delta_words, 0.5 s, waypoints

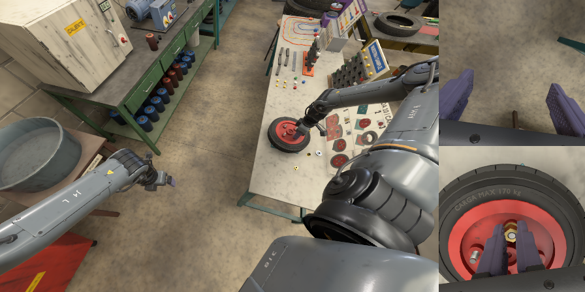R 452 723 456, 0 100 0, -69 0 -73, 16. L -257 658 160, 3 100 3, 100 -3 2, 94. Base. Camera 818, 0 88 47, 100 0 0

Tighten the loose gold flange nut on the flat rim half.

R right 0 cw 59 close 16 L right 0 B500500500
